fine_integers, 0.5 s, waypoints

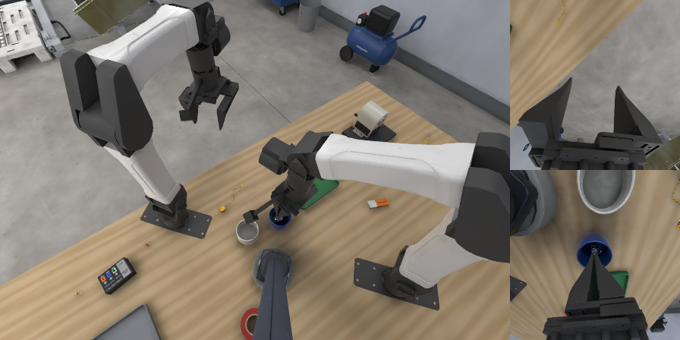R 133 18 50, 1 2 -100, 52 85 2, 2. L 288 265 171, 1 -3 -100, 5 100 -3, 75. Camera -94 19 631, 51 15 -85, 28 -96 0
13300,1809,4989,8472,30150,313,167,28806,26493,17144,776,31307,-412,7500

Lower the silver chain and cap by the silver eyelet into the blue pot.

13352,1770,3551,8477,30122,114,0,28805,26497,17143,774,31308,-412,7500
